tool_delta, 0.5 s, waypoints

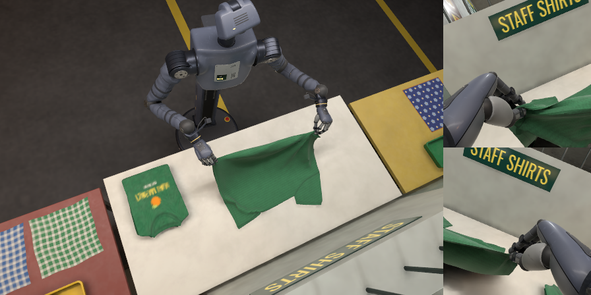R 110 1330 430, 50 81 -30, 33 -50 -80, 0, tips 15 42 124, 22 51 126, 4 50 124, -12 46 122, -28 49 109. L 668 1327 614, -13 80 -58, -33 52 79, 0, tips 16 -36 125, 22 -51 126, 2 -49 126, -13 -47 122, -27 -49 109. Base. Camera 1584, 10 93 35, 99 -11 0

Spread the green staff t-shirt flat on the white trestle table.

R501424499517500506500t504535480i496477489m501492496l500501500 L500563500490501496500t504463481i496522489m503512494r500500500l500500500 B500500500
